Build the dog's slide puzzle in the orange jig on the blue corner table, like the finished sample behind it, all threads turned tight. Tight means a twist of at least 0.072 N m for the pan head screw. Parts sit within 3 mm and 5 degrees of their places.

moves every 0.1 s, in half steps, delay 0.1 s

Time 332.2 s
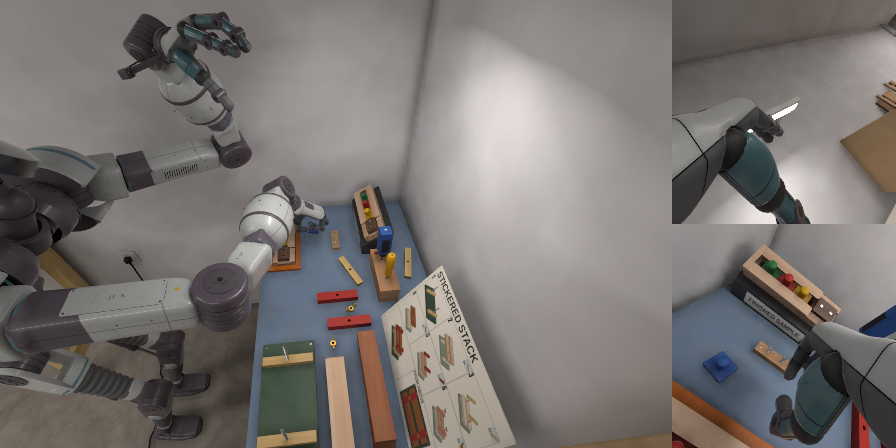C544 R473716460490599497597511520012t524534634i526580635m508554593e436647342 L448552403576554463458584535119t521514652i530370654m506370654e403642492

R526504515500496502500t500501499i500497499m500500499
R526506515500496502500i500499500m500501500
R526506515500498502500m500501500
R526508515500498504500t500501500i500501500m500500501
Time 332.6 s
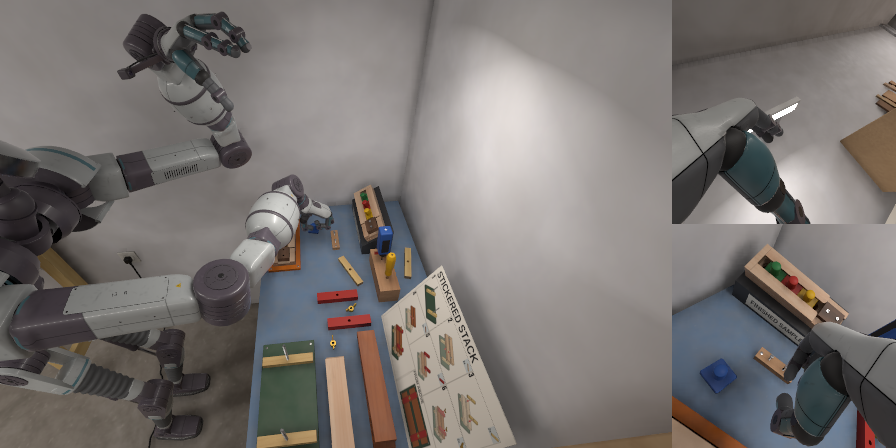C544 R478718463487599496597513522011t524535633i526579635m508555593e434648346 L447552403576554463458584535119t521514652i530370654m506370654e403642492

R526506515i500501500
R524506515500498502500
R526508515500498502500t500501500
R524508515502496504500
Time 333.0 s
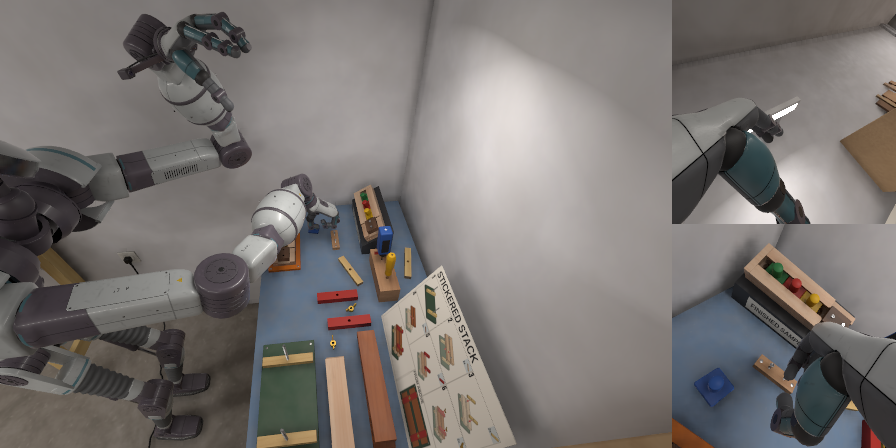C544 R483719466485599495596516523010t524536633i526579635m508554593e432649352 L448552403576554463458584535119t521514652i530370654m506370654e403642492

R526508515
R527510513500498502500
R524510517500498502500
R524512515500498502500
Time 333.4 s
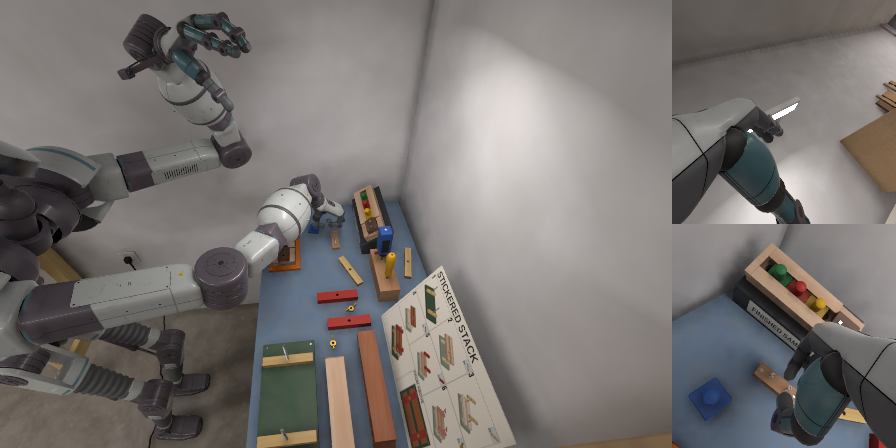C544 R488721469482598495595518525010t524537633i526580635m508554593e431650356 L448552403576554463458584535119t521514652i530370654m506370654e403642492

R523514515500498502500
R521518512500498502500
R519522510502498502500
R515526508e487504525
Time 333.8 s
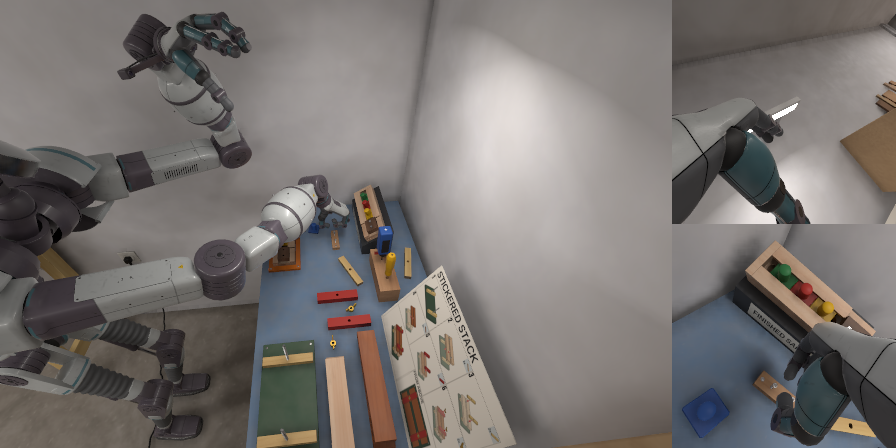C544 R493725472480598495594521527010t524537633i526580635m508554593e426652365 L447552403576554463458584535119t521514652i530370654m506370654e403642492

R511526505500498500500e487504523
R508522505
R504518502
hold
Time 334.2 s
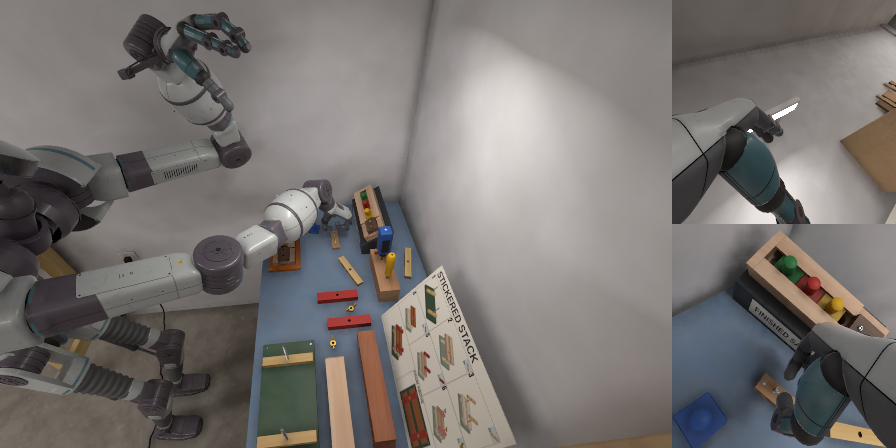C544 R494729473480598494594521528010t524537633i526580635m508554593e424653369 L448552403576554463458584535119t521514652i530370654m506370654e402642492

hold
hold
R502508500t500503500i500497500
R502518502t500504500i500495500
